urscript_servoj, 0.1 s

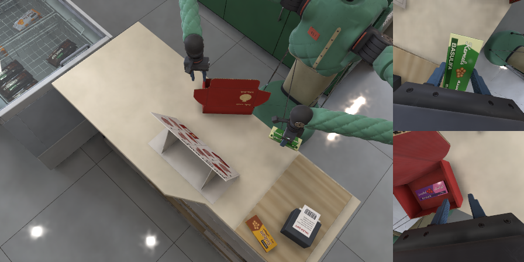R joints 105 61 -100 111 -75 80 14, 722 -295 144, 1 22 -97, 57 -80 -18, 45. L joints 119 48 -115 117 -75 78 -11, 681 195 148, 1 0 -100, -97 -26 -1, 57. Torso joints 606. Base. Camera 1446 278 1499, -34 -26 -90, -69 73 5
servoj([1.8293, 1.0590, -1.7434, 1.9342, -1.3005, 1.3948, 0.2506]) # right
rq_move(152) # right
servoj([2.0687, 0.8370, -2.0069, 2.0447, -1.3164, 1.3701, -0.1965]) # left
rq_move(123) # left
set_torso([0.606])
set_base([0.000, 0.000, 0.0000])

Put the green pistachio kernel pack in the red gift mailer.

servoj([1.8308, 1.0586, -1.7721, 2.0439, -1.4631, 1.3643, 0.2402]) # right
servoj([2.0912, 0.9023, -2.0218, 2.0943, -1.3215, 1.3893, -0.2092]) # left
rq_move(145) # left
set_base([0.000, 0.000, -0.0011])
